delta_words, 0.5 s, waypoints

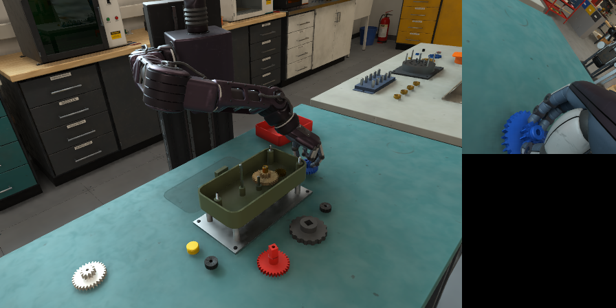R 172 479 752, -1 100 0, 98 1 -20, 19, tips 13 24 104, 21 55 105, 5 55 105, -8 35 47, -18 35 43. Camera 518, -3 51 86, 100 6 0

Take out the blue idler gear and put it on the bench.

R down 18 near 1 tipaway 0 open 7t500495500i501504500m500504500r500499500l500500500
